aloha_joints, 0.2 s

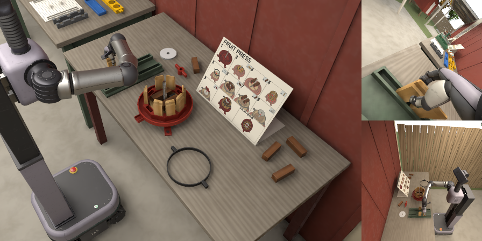R joints 82 20 82 92 -84 -45 -23, 436 138 102, 0 0 -100, 1 100 0, 27, tips 12 19 105, 20 59 105, 5 59 105, -8 34 55. Torso joints 824. Base. Camera -82 -1151 1245, 38 52 -77, 81 -59 0
[1.433, 0.341, 1.429, 1.605, -1.471, -0.777, -0.395, 0.33, 0.012, 0.019, 0.105, 0.020, 0.059, 0.105, 0.005, 0.059, 0.105, -0.008, 0.034, 0.055, 0.824, 0.000, 0.000, 0.000]

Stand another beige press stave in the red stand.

[1.431, 0.339, 1.428, 1.600, -1.471, -0.775, -0.398, 0.34, 0.013, 0.019, 0.105, 0.020, 0.059, 0.105, 0.005, 0.059, 0.105, -0.008, 0.034, 0.055, 0.824, 0.000, 0.000, 0.000]
